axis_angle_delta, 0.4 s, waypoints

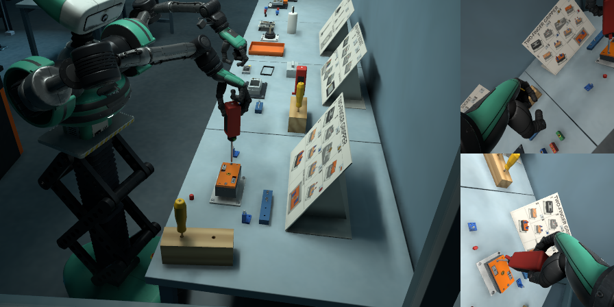R 481 107 269, 18 -27 -95, 73 68 -6, 37, tips 13 18 124, 22 70 125, 7 71 126, -10 43 56, -21 37 54. L 340 417 277, 1 0 -100, -100 0 -1, 9, tips 18 -30 106, 18 -64 108, 6 -43 74, -10 -40 66, -21 -39 60. Base. Camera 975 -943 883, -36 75 -55, 90 43 0

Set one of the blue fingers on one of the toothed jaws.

right position: -0.1 0.0 0.1; rotation: 0.07 -0.34 -0.94 0.6; gripper: 2.1; thumb: 0.1 1.7 -0.3; index: 0.0 -0.7 -0.1; middle: -0.1 -1.0 -0.3; ring: 0.0 0.0 0.0; little: 0.2 0.1 0.0
left position: 0.0 0.0 0.0; gripper: 6.1; thumb: 0.0 3.8 1.8; index: -0.3 -4.1 1.6; middle: 0.0 0.0 -0.1; ring: 0.0 0.0 0.0; little: 0.1 0.0 -0.1
base: 0.0 0.0 0.1
